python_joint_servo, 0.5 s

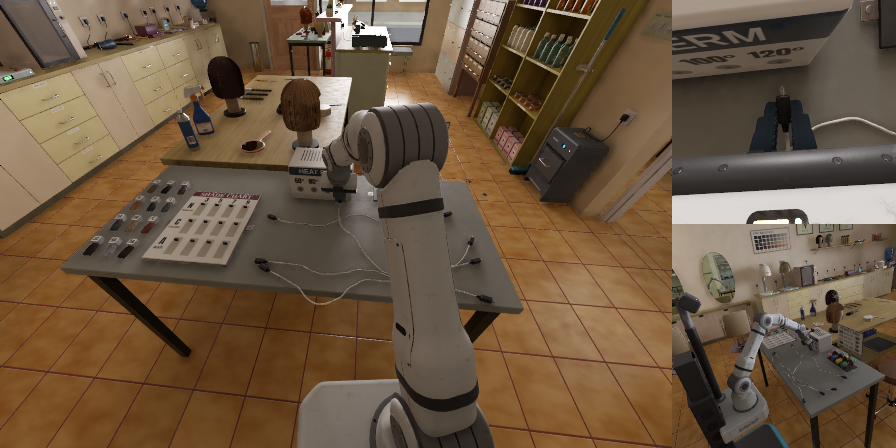R joints -12 35 91 -14 34 31, 709 111 57, 37 -6 -93, -15 -99 0, 13. Torso joints 353. Base. Camera 6 147 609, 72 -2 -69, -3 -100 0
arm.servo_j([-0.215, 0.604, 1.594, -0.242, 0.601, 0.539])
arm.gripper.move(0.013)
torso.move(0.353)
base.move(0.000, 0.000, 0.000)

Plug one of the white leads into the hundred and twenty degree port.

arm.servo_j([-0.211, 0.616, 1.572, -0.237, 0.608, 0.530])
arm.gripper.move(0.000)
